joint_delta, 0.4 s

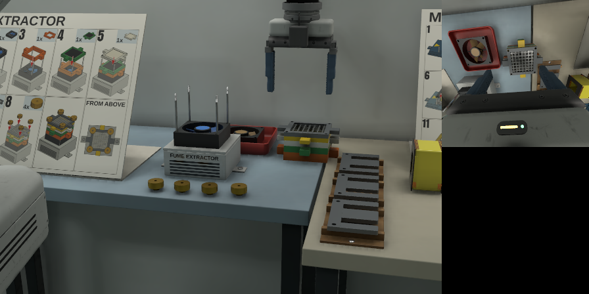R joints 47 46 73 0 61 -35, 506 -482 931, 0 0 -100, -20 -98 0, 97. Torso joints 483. Base. Camera -553 -398 1141, 95 6 -30, 6 -100 -1

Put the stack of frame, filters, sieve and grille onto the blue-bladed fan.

R505565446499485495500 B500500500
